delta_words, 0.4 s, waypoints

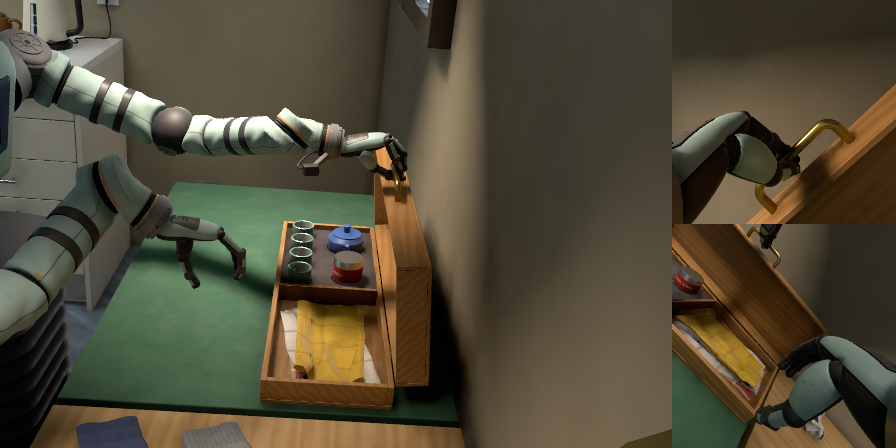R -138 519 979, 30 95 3, 95 -30 9, 50, tips 12 8 105, 18 71 106, 3 71 105. L 144 432 1230, 70 71 0, -71 70 -1, 0, tips 13 -33 104, 18 -41 105, 3 -40 103. Base. Camera 1483, 3 40 92, 100 -8 0

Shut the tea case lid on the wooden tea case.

R left 1 up 1 tipaway 0 open 1t500500500i500500500m500500500 L left 38 down 1 tipaway 0t502480492i498512495m500500500 B500500500
